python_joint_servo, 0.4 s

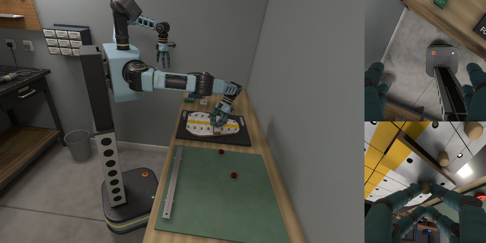R joints 90 33 -112 63 -72 100 -77, 477 -281 78, -49 -11 -86, 24 -97 -1, 9, tips 19 -11 131, 19 14 131, -19 6 131, -19 -7 131. L joints -10 128 31 129 -49 80 -41, 342 229 293, 0 0 -100, 0 -100 0, 112, tips 19 66 131, 19 -66 131, -19 -66 131, -19 66 131. Torso joints 746. Base. Camera -98 -1049 678, 36 76 -54, 91 -40 5
right.servo_j([1.577, 0.580, -1.959, 1.092, -1.254, 1.745, -1.346])
right.gripper.move(0.009)
right.move_thumb(0.019, -0.011, 0.131)
right.move_index(0.019, 0.014, 0.131)
right.move_middle(-0.019, 0.006, 0.131)
right.move_ring(-0.019, -0.007, 0.131)
left.servo_j([-0.167, 2.236, 0.550, 2.243, -0.863, 1.396, -0.716])
left.gripper.move(0.112)
left.move_thumb(0.019, 0.066, 0.131)
left.move_index(0.019, -0.066, 0.131)
left.move_middle(-0.019, -0.066, 0.131)
left.move_ring(-0.019, 0.066, 0.131)
torso.move(0.746)
base.move(0.000, 0.000, 0.000)

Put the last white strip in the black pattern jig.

right.servo_j([1.551, 0.586, -1.959, 1.096, -1.264, 1.703, -1.347])
right.gripper.move(0.000)
right.move_thumb(0.019, -0.008, 0.129)
right.move_index(0.019, 0.007, 0.128)
right.move_middle(-0.019, 0.002, 0.129)
right.move_ring(-0.019, -0.003, 0.129)
